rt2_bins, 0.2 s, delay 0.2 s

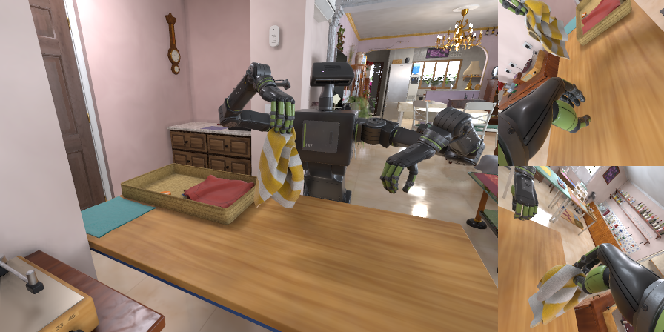R 550 -15 1172, 24 14 -96, 50 83 25, 2, tips 15 36 124, 28 52 126, 4 54 125, -13 47 121, -27 49 109. L 443 311 1003, 8 3 -100, -34 94 0, 28, tips 15 -25 124, 21 -69 125, 4 -68 126, -13 -69 122, -27 -71 109. Base. Camera 1250 230 1295, -84 -44 -31, -46 89 -1

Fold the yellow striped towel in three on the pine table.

0 128 128 128 128 128 128 255 128 128 128 128 128 128 128 128 128 128 128 128 128 128 128 128 128 128 128 128 128 180 128 128 128 128 128 128 128 128 128 128 128 128 128 128 128 127 148 128
